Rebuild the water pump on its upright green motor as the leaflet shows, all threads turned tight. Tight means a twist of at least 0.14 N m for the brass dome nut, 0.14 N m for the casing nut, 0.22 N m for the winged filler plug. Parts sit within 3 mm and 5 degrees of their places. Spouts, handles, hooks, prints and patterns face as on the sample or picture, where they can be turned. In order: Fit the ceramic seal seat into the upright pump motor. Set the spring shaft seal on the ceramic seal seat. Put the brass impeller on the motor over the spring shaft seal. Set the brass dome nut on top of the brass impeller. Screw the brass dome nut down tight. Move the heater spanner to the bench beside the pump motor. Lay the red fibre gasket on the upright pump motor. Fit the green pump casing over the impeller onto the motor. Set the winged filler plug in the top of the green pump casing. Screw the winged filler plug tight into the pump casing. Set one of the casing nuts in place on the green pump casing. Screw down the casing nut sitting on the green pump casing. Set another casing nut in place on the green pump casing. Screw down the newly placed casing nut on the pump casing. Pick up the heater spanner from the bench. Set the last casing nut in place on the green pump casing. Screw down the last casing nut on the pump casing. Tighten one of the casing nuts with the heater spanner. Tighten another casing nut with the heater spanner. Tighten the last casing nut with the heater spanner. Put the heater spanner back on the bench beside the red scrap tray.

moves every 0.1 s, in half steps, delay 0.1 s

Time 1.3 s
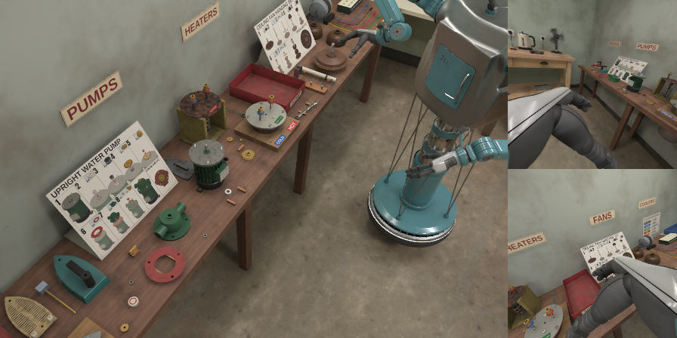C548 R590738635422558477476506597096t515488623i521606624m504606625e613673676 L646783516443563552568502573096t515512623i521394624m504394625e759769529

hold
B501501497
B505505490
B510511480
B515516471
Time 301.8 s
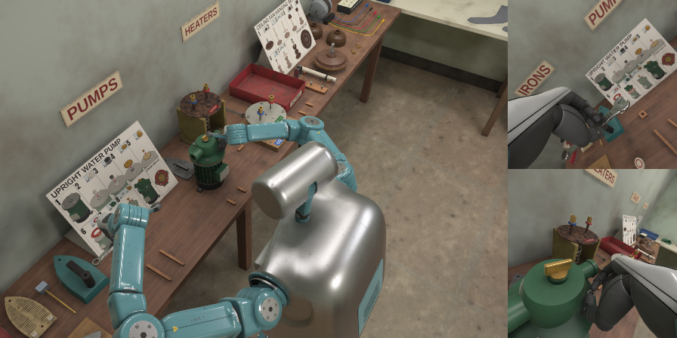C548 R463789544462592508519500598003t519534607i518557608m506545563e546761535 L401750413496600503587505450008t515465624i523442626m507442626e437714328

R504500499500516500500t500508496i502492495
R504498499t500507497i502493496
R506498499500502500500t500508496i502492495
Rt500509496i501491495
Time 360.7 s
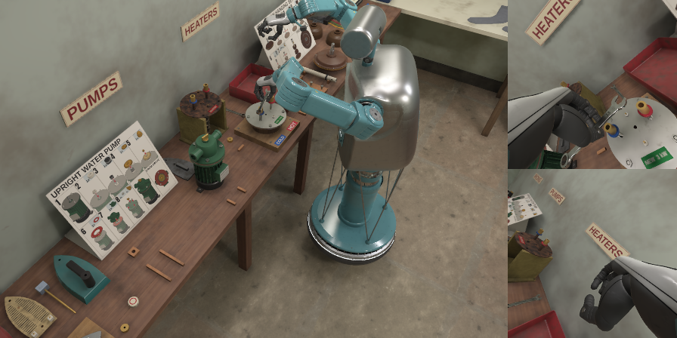C548 R508750675458591500409458498005t518532606i518562608m506543574e601742723 L507778606496600502591505459008t516465624i524441626m506443625e527709524

B469491453
B461488443
B457487436
B455487434
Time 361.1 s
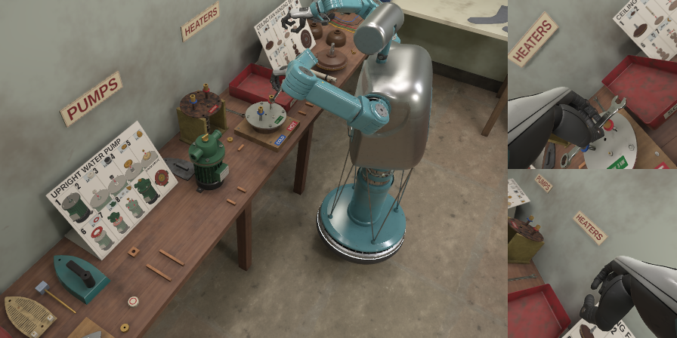C548 R539750694459591506410458512005t518532606i518562608m506543574e633742726 L527778625496600502584505445008t516465624i524441626m506443625e533709539

B457488437
B463490444
B471492455
B481494470
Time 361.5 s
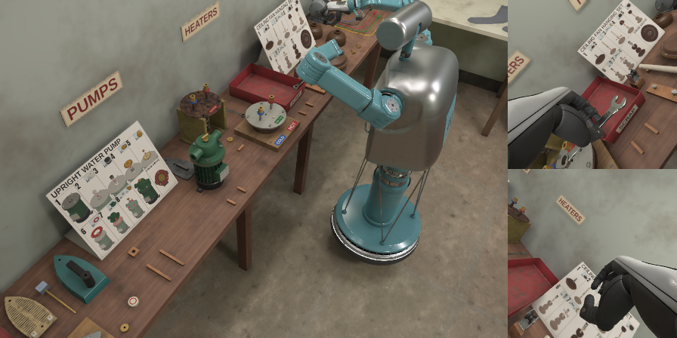C548 R580750710460591514414458528005t518532606i518562608m506543574e679742723 L556778644496600503572505431008t516465624i524441626m506443625e546709559

B491497487
hold
hold
Lt501480493i498512496m500509496
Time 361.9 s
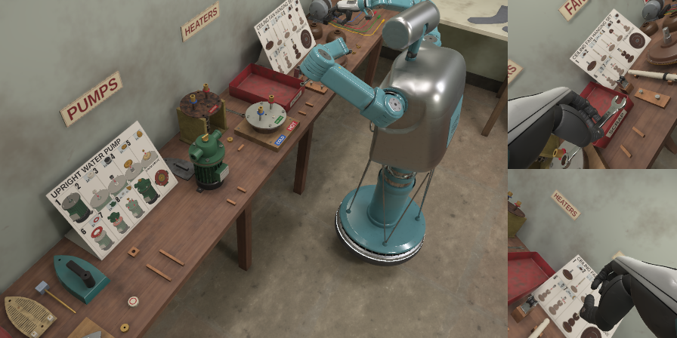C548 R588750712461591515415458532005t518532606i518562608m506543574e693742721 L561778647496600503569505428008t516465624i524441626m506443625e550709565

hold
hold
hold
L500508500
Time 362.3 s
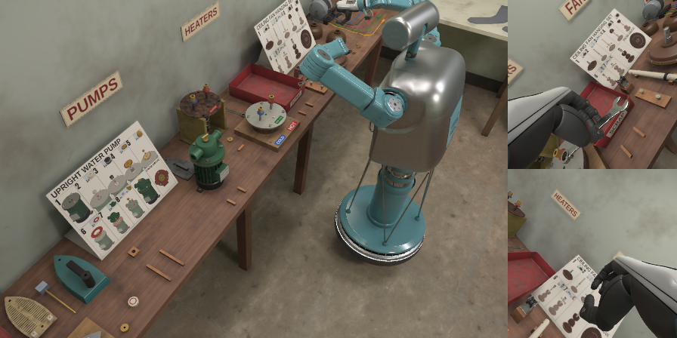C548 R588750712461591515415458532005t518532606i518562608m506543574e692742721 L561778647496600503569505428008t514466624i524442625m507442626e550709564

L502518500
L502530500t504479492i498510496
L500544500
L500572500
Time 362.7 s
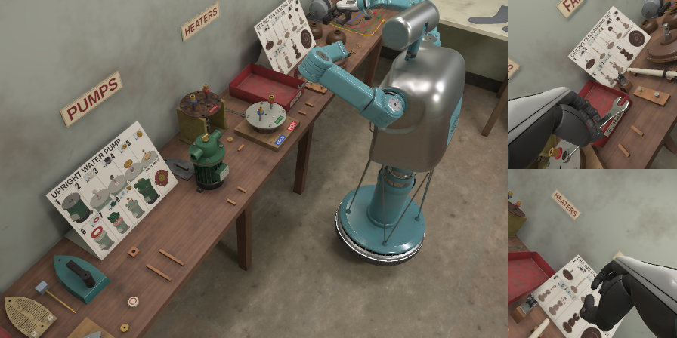C548 R588750712461591515415458532005t518532606i518562608m506543574e692742721 L562783647496600503569505428008t514466624i525442625m507442626e549711566

L502600500e485554530
L504616503e486566534
L504620503502502500500e488578535
L502604500e492574527
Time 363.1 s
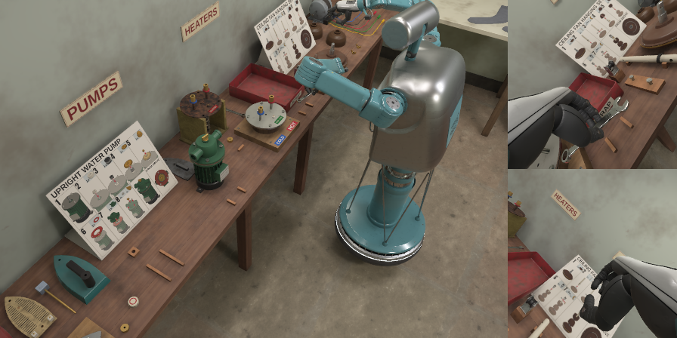C548 R588750712461591515415458532005t518532606i518562608m506543574e692742721 L562805648496600503569505428008t515466624i525442625m507442626e546722572

L502582498e495558517
L500550500e497542508
L502524500e496530501
L500508500
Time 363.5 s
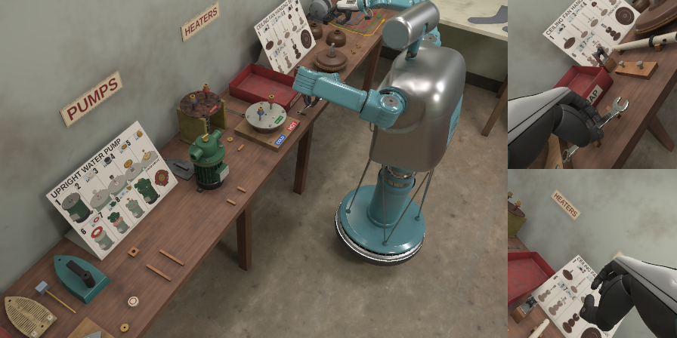C548 R588750712461591515415458532005t518532606i518562608m506543574e692741721 L563820648496600504569505428008t515466624i525442625m507442626e545735576

Lt505478492i497510496m498510495
L500498500
hold
hold
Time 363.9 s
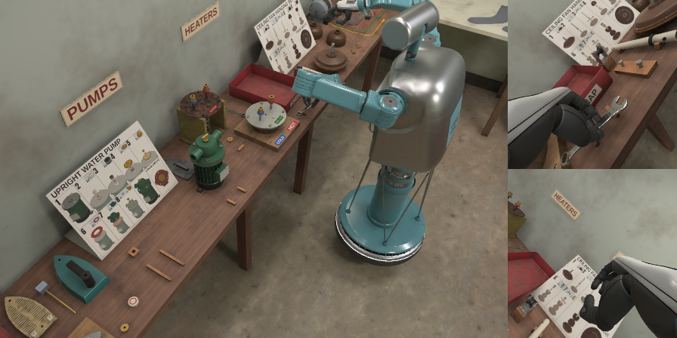C548 R588750712461591515415458532005t518532606i518562608m506543574e692742721 L563821648496600504569506428008t516465624i524442625m506443625e544737576

hold
hold
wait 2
L493510507500494500500e500522502
L486522514500486500500e499546504
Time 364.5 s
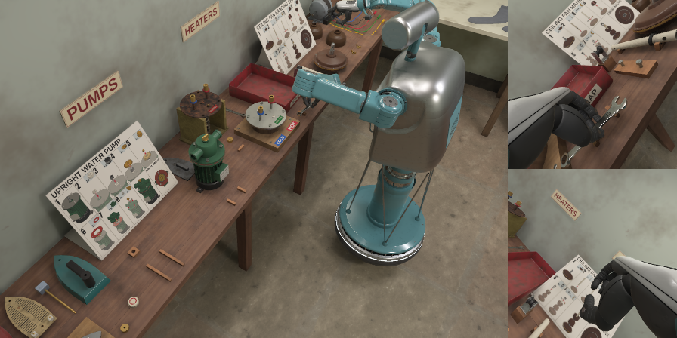C548 R588750712461591515415458532005t518532606i518562608m506543574e692742721 L562821648496600504569505428008t516465624i524441625m505443625e544737576

L485528516500484500500e499556504
L488528514500486500500e501554504
L492524509
L497516504
